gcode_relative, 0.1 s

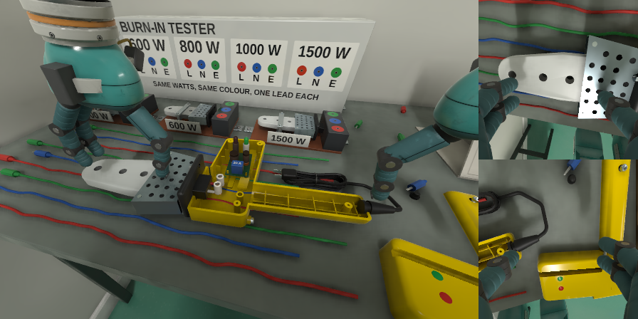R 367 -166 79, 2 -13 -99, -18 -98 13, 90, tips 0 -54 146, 12 53 147, -12 53 147. L 347 224 77, -2 14 -99, 6 -99 -14, 90, tips 0 54 145, 12 -53 147, -12 -53 147. Base. Head 14 40. Camera 191 20 246, 75 18 -64, 23 -97 0

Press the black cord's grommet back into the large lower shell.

T1 G91 G1 X0.4 Y0.6 Z-2.3 A0.0 B0.0 C0.0 S89.9
T2 G91 G1 X-0.3 Y-0.6 Z-0.8 A0.0 B0.0 C0.0 S89.9
